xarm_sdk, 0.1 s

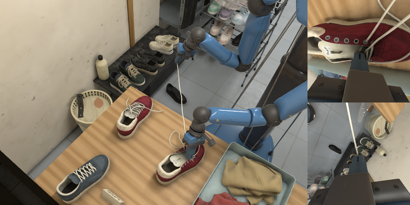R 317 -432 992, 19 -33 -93, 86 -41 32, 3. L 588 14 894, 38 26 -89, -92 16 -35, 3. Base. Camera 1045 342 2039, -35 -47 -81, -82 57 2
right.set_servo_cartesian([317.2, -432.4, 991.9, 161.1, 11.9, 60.7])
right.set_gripper_position(25)
left.set_servo_cartesian([587.5, 14.3, 894.3, -158.7, 17.6, -92.9])
left.set_gripper_position(23)
base.move(0.0, 0.0, 0.0)

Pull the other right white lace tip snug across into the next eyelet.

right.set_servo_cartesian([317.2, -432.5, 992.1, 161.1, 11.9, 60.7])
right.set_gripper_position(0)
left.set_servo_cartesian([587.6, 14.5, 894.3, -158.7, 17.4, -93.0])
left.set_gripper_position(0)
base.move(0.1, -0.1, 0.0)
